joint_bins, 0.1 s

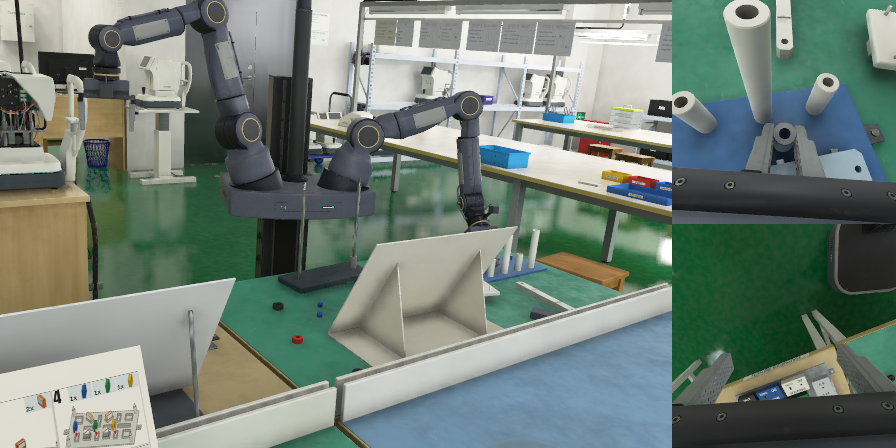R joints 58 -4 -6 92 -9 74 -63, 182 -566 1150, 0 0 -100, 0 100 0, 110. L joints 79 51 3 100 95 37 12, 309 569 782, 70 4 -71, 6 -100 0, 19. Torso joints 583. Base. Camera 1974 -493 1389, -92 30 -26, 29 95 7

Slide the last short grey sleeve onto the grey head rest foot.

127 127 129 130 127 127 128 255 128 126 128 129 127 128 130 0 128 128 128 128
